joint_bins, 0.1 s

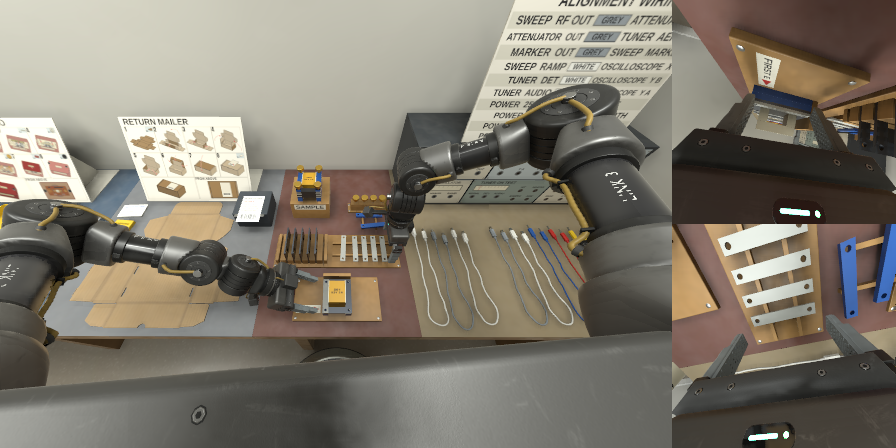R joints 93 25 -123 105 -58 -6 83, 478 -203 59, 0 0 -100, 100 -8 0, 110. L joints 71 36 -123 120 -9 -11 -123, 337 43 45, -6 -75 -66, 100 -4 -4, 78. Torso joints 784. Base. Head -4 54. Camera 124 -6 670, 58 -4 -81, -8 -100 0

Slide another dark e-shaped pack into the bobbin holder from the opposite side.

128 128 128 128 128 128 128 255 136 136 130 134 119 132 164 255 128 128 128 128 128 128
